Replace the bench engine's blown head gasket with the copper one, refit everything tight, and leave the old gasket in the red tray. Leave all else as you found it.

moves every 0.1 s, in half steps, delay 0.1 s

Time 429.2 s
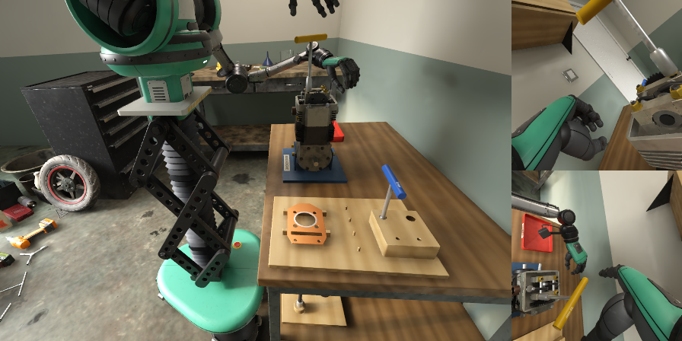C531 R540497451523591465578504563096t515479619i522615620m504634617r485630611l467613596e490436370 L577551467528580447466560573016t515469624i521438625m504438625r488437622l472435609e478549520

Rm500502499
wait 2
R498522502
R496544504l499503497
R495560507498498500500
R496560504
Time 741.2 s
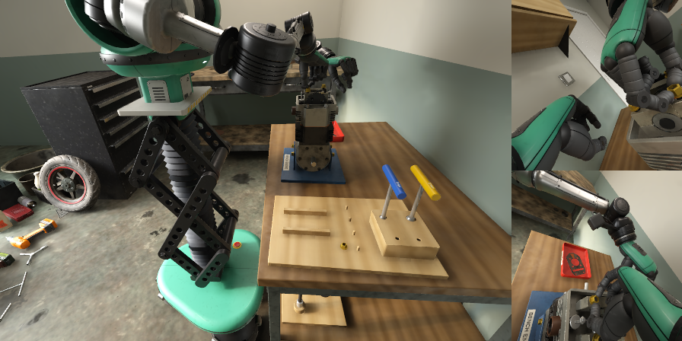C531 R544551464503600504573495568003t518533606i519559608m507544564r490542557l478541552e504516364 L577551465526580446470560574006t515468624i515438625m506456574r490460566l478461560e481540533

R496506496500600500500l500501499
R496506498498578500500
R498506500498550500500
R498506500498524500500
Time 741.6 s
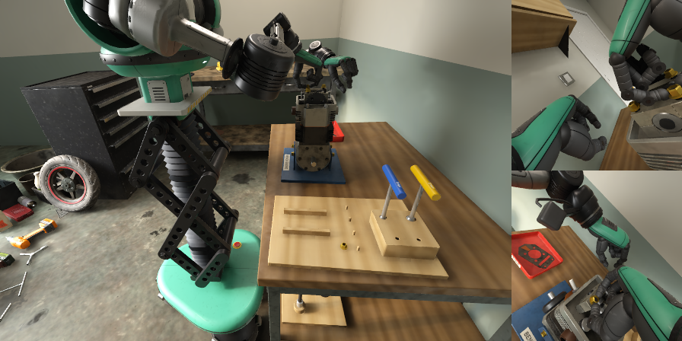C531 R543551463505600501599495513003t517533606i518559608m507545563r490543556l478542551e505520376 L577551465526580446470560574006t515468624i515438625m506456574r490460566l478461560e481540533

R500506500498508500500
hold
hold
Rt500504498i501495497
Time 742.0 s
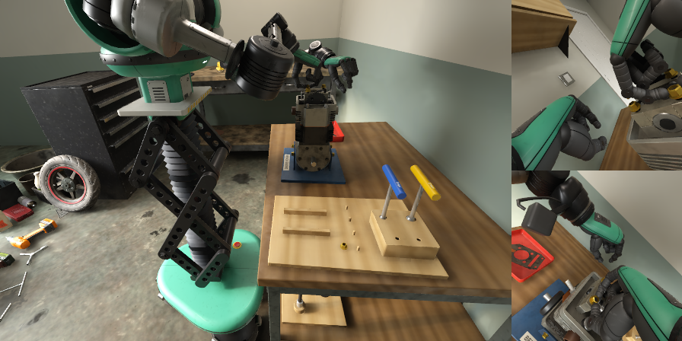C531 R543551463505600501600495507003t517533606i518559608m507545563r490543556l478542551e505520377 L577551465526580446470560574006t515468624i515438625m506456574r490460566l478461560e481540533

Rt500499500i500499500
Ri500501500
Rt500498500i500502500
Rt500497500i499503500
Rt500496501i499503500
Rt500496500i499505500m500499504r500500503l501498502
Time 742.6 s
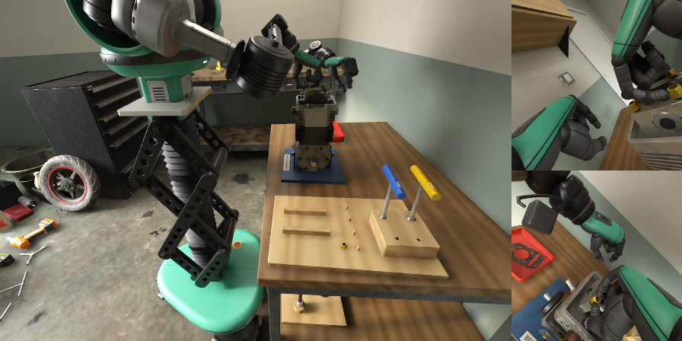C531 R543552464505600500600495507006t517531606i518561608m507545563r490543556l478542551e505520377 L577551465526580446470560574006t515468624i515438625m506456574r490460566l478461560e481540533

Rt500498500m500498507r500499504l500499503
Rm499499508r500498507l501498505
Rt500501500i500501500m499500506l500499504
Rm500501504r500501503
